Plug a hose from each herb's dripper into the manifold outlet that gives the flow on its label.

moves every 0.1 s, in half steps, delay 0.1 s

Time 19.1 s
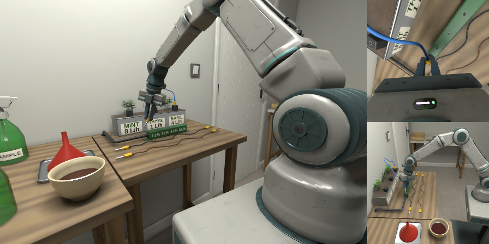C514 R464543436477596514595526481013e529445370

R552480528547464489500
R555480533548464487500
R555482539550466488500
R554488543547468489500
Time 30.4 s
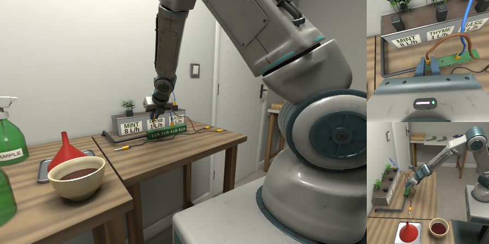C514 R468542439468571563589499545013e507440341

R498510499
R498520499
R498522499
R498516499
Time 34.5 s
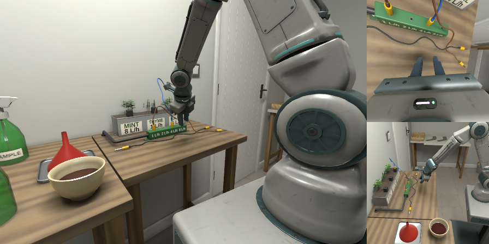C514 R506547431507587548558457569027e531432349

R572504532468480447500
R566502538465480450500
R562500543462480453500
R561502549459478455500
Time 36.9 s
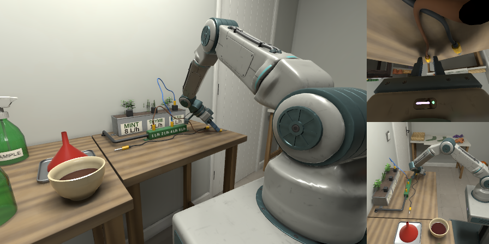C514 R550565460570571507490500599027e530467391

hold
hold
R500500500500500500473
hold
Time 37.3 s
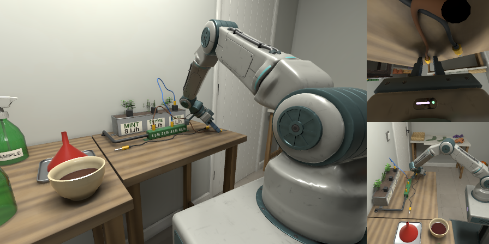C514 R551566461570571507490500599027e530468391

hold
hold
hold
hold
R488460499501502502500
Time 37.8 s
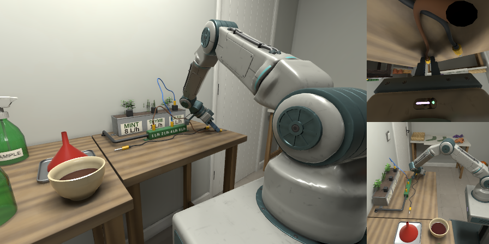C514 R551566461570571507490500599013e530468391

R476418495504504507500
R467392486509510519500
R460386480512514529500
R452382478515518536500
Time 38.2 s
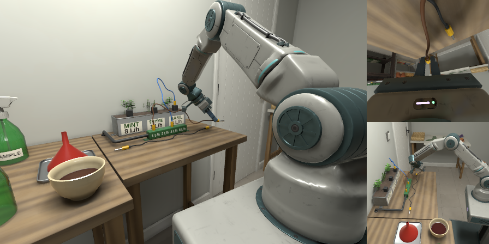C514 R544545458560579508497493600013e534454382

R447384474515522540500
R441388474518526545500
R432390478521526548500
R420396487521526550500
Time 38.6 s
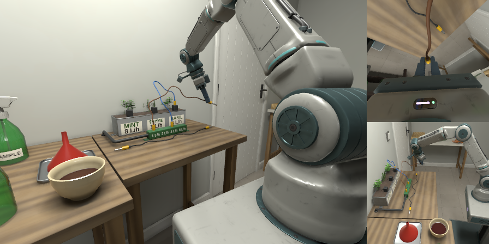C514 R533523454538592510516483597013e540442371

R409406496521526550500
R397420511523528550500
R387432523522528552500
R378450533522526552500
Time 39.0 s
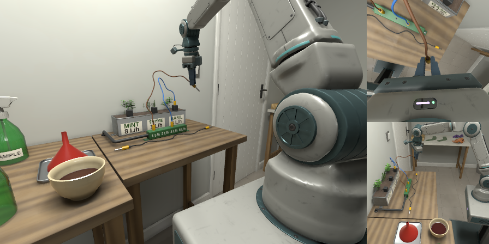C514 R512503454505597522543478587013e543435361

R374466544523526550500
R371488554523526549500
R374512561521524548500
R388544561519522543500
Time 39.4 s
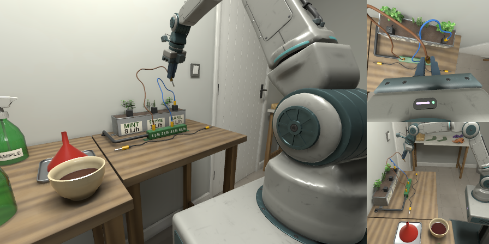C514 R484497464476588540566485573013e540436362

R406566558518520539500
R430578546516516532500
R454580534512512522500
R474568524506508514500
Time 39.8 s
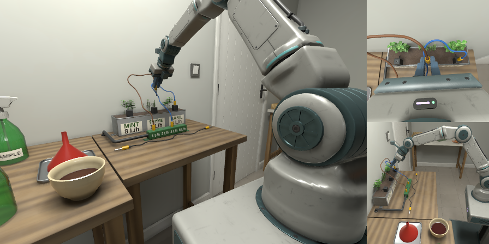C514 R466511475460575554578497562013e534443370

R487554515504504507500
R496532507
R499516502
hold
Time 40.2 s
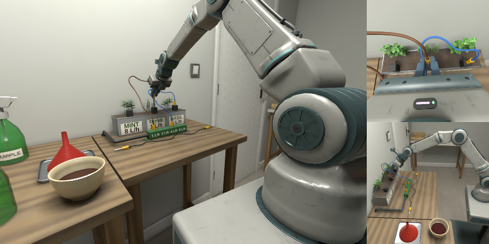C514 R463520478458571557580499560013e531447374

hold
hold
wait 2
R502512501499500502500
R501522502
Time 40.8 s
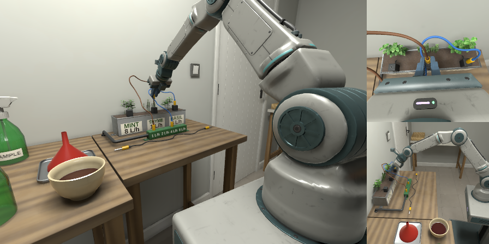C514 R463521478458571557580499560013e531448374

R499522502498500501500
R498518499
R501518498
R500518500
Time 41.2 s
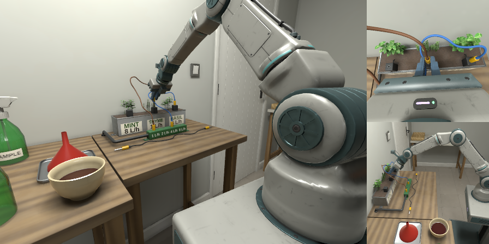C514 R463525478458571556580501560013e531449376

R500510500
hold
hold
R500516500
R500532500
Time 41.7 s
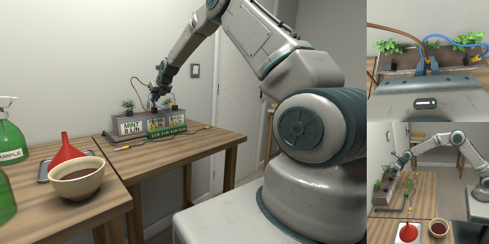C514 R463527478457571556580501560013e531450377

R500544500
R500548500
R500554500
R500560500
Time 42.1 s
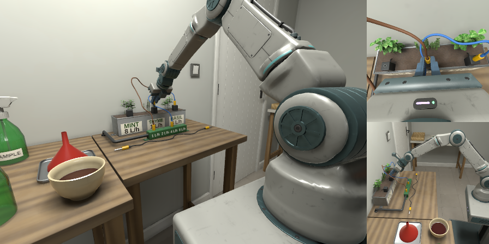C514 R463529478456569558580500560013e531451378

R500558500
hold
hold
R500526500
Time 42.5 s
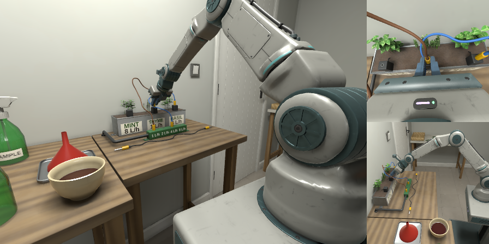C514 R463532478456568559580500560013e531452379

R500512500
R500504500
R500496500
hold
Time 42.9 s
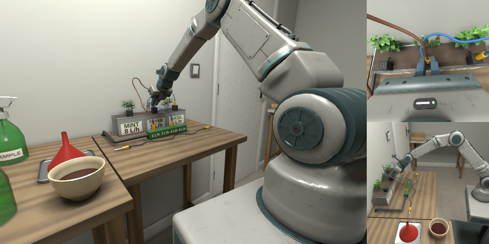C514 R463532478457570557580501560013e531451378

hold
R500498500500500500515
R503494497500500500514
R519472477501498498500
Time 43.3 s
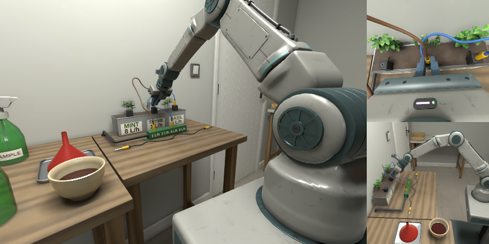C514 R463532478458571556580501560025e530451378

R539448453500494494500
R559434436497484476500
R569438429493472460500
R574452432491466452500
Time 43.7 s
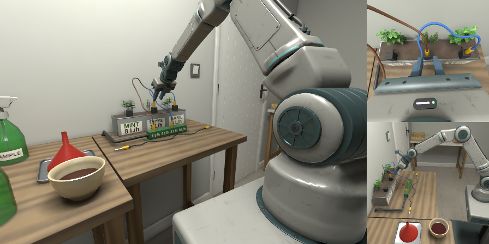C514 R471522469460575553576495564027e536442370

R578468440492464450500
R577486450493464448500
R578500456492464448500
R580512463491464447500
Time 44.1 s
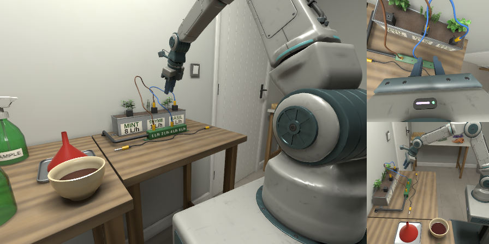C514 R487514456478589541551475582027e542434360

R581522472491464447500
R578530483493464448500
R573538492493464448500
R568546503492464450500
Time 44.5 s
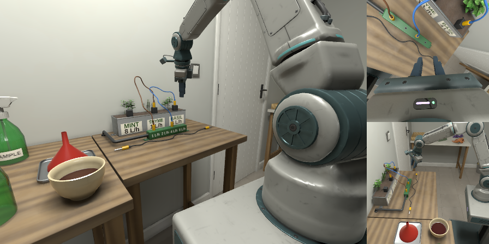C514 R504518450504594533515467593027e542433358

R564550517492464450500
R557556527493464448500
R547560537493466448500
R541564545494466450500
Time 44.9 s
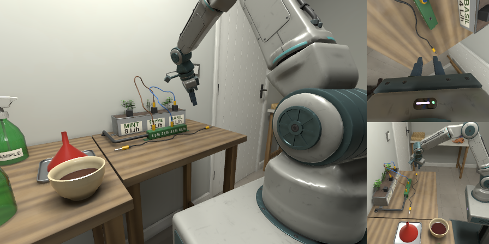C514 R518529453531590532477474594027e538438364

R537566553495466453500
R531568551496470457500
R524568547496474465500e471558550
R517560534497482476500e482548539
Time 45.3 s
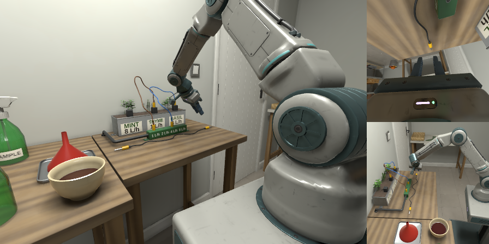C514 R526544463552577538448492585027e529449375

R513546520500492487500
R503526509
hold
hold
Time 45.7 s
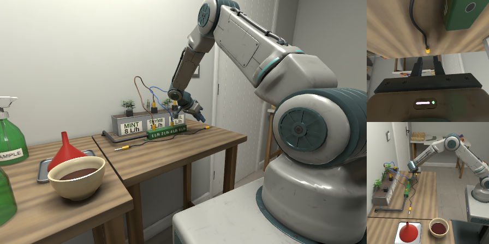C514 R529554468557571542441500581027e526457382

R501500498
hold
hold
hold
R521528514500498500500
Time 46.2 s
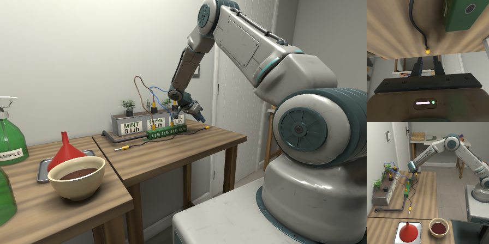C514 R529554468557571542441500581027e526457382

R540554528
R538554528498498499500
R520538516
R510522507
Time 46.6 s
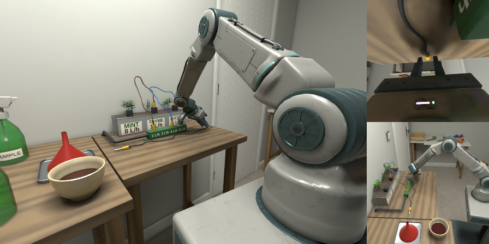C514 R536564473557571542440501580027e527464387

R507512504
R504504501
hold
R500500500500500500473
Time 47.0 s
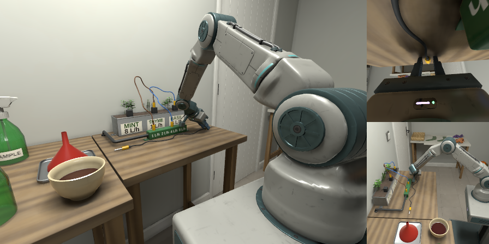C514 R537566474557571542440501580027e527465388

hold
hold
hold
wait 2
R493468489500504508500
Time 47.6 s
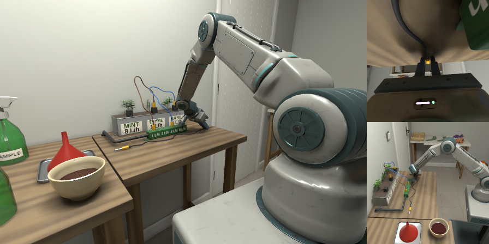C514 R537566474557571542440501580013e527465388

R488438478499510516500
R490434462499518531500
R491456452499526546500
R492470450497530553500
